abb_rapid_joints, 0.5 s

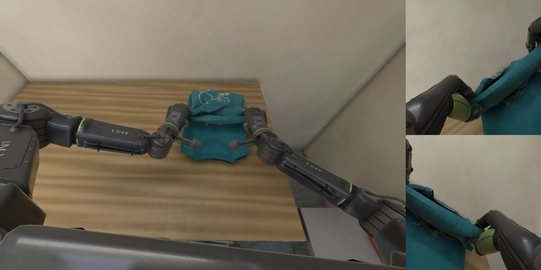R joints 32 39 -60 109 -21 -49 77, 551 -110 111, 58 15 -80, 79 10 60, 1, tips 13 41 123, 20 57 126, 5 58 127, -13 50 122, -28 50 109. L joints 73 41 -112 113 -20 -67 113, 535 106 121, 59 -14 -80, -79 9 -60, 0, tips 20 -34 124, 22 -52 126, 5 -48 126, -13 -47 121, -28 -49 109. Torso joints 466. Base. Head 6 54. Camera 96 7 625, 58 6 -81, 10 -100 0
T_ROB_R: MoveAbsJ [31.6,38.7,-59.8,109.0,-20.9,-49.2,76.6], vmax, fine, tool0;
T_ROB_R: g_MoveTo 1.5;
T_ROB_R: Set_thumb [13.3,41.3,122.5];
T_ROB_R: Set_index [19.9,57.1,126.0];
T_ROB_R: Set_middle [4.7,58.3,127.1];
T_ROB_R: Set_ring [-12.9,49.7,121.9];
T_ROB_R: Set_little [-27.8,50.2,109.0];
T_ROB_L: MoveAbsJ [72.8,41.1,-112.3,113.3,-19.9,-66.7,113.4], vmax, fine, tool0;
T_ROB_L: g_MoveTo 0.5;
T_ROB_L: Set_thumb [19.9,-34.2,124.2];
T_ROB_L: Set_index [22.0,-51.6,126.1];
T_ROB_L: Set_middle [4.8,-47.8,126.0];
T_ROB_L: Set_ring [-13.0,-47.1,121.3];
T_ROB_L: Set_little [-28.0,-48.9,109.4];
Set_torso [466.3];
Set_base [0.0,0.0,0.0];
Set_head [5.6,54.4];

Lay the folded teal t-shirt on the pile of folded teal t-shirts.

T_ROB_R: MoveAbsJ [30.9,38.8,-59.7,109.3,-21.4,-49.3,76.9], vmax, fine, tool0;
T_ROB_R: g_MoveTo 0.0;
T_ROB_R: Set_thumb [21.4,77.9,99.8];
T_ROB_R: Set_index [19.2,32.2,113.4];
T_ROB_R: Set_middle [5.0,41.4,118.2];
T_ROB_R: Set_ring [-12.4,49.4,121.9];
T_ROB_R: Set_little [-27.7,50.1,109.0];
T_ROB_L: MoveAbsJ [72.1,41.1,-112.5,113.4,-20.2,-67.0,113.3], vmax, fine, tool0;
T_ROB_L: g_MoveTo 0.0;
T_ROB_L: Set_thumb [20.8,-77.0,100.1];
T_ROB_L: Set_index [17.8,-23.9,111.8];
T_ROB_L: Set_middle [5.0,-34.8,118.2];
T_ROB_L: Set_ring [-12.9,-46.9,121.3];
T_ROB_L: Set_little [-27.5,-49.3,109.4];
